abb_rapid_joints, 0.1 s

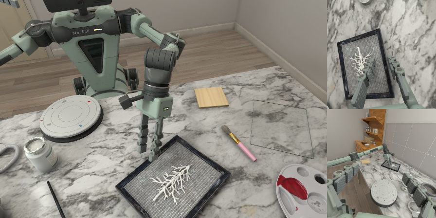R joints 60 57 13 126 -70 82 19, 398 -193 335, 56 81 -19, 81 -58 -10, 116. L joints 90 20 -57 48 -107 90 -36, 788 142 63, 33 -27 -91, -85 -50 -16, 35. Torso joints 143. Camera 1149 115 549, -71 15 -68, 25 97 -4
T_ROB_R: MoveAbsJ [59.5,56.7,12.5,126.0,-70.0,81.7,18.9], vmax, fine, tool0;
T_ROB_R: g_MoveTo 116.0;
T_ROB_L: MoveAbsJ [89.9,19.5,-56.6,48.4,-107.2,90.1,-36.4], vmax, fine, tool0;
T_ROB_L: g_MoveTo 34.6;
Set_torso [143.2];

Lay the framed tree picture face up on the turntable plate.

T_ROB_L: MoveAbsJ [88.8,20.6,-56.6,50.2,-107.3,89.6,-35.7], vmax, fine, tool0;
